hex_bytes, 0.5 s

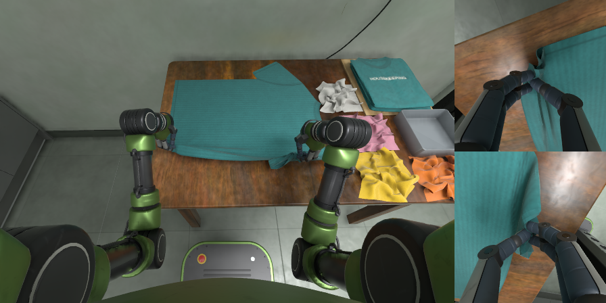R 259 631 350, 0 100 0, 39 0 -92, 0, tips 0 -8 144, 12 3 146, -12 3 145. L -217 680 420, 0 100 0, 37 0 93, 0, tips 0 8 145, 12 -3 146, -12 -3 146. Base. Head 0 60. Camera 738, 0 87 50, 100 0 0

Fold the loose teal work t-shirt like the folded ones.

8D1604700800800800FFF8008008008008008008008008008478B9783800800800FFF800800800800800800800800800800800800800800
